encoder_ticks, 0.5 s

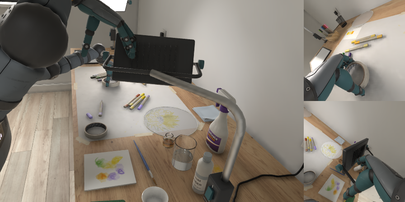R joints 136 5 -79 80 -83 103 -103, 377 66 1108, 0 0 -100, 100 0 0, 96, tips 15 -12 123, 21 106 124, 4 106 125, -13 107 122, -28 104 102. L joints 52 57 -15 43 31 -66 25, 475 633 768, 0 0 -100, -58 -82 0, 89, tips 15 6 124, 21 -98 126, 4 -97 126, -13 -93 121, -27 -93 108. Torso joints 573. Camera 298 -516 1292, 30 82 -48, 95 -30 8
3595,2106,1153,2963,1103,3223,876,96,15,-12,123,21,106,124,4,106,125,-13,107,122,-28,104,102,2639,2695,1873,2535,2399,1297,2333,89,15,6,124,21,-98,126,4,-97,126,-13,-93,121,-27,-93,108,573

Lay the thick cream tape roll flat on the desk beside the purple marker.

3595,2107,1153,2963,1103,3223,876,96,15,-12,123,21,106,124,4,106,125,-13,107,122,-28,104,102,2629,2688,1875,2521,2398,1317,2334,74,14,3,125,21,-96,126,4,-95,126,-13,-93,122,-27,-93,108,573
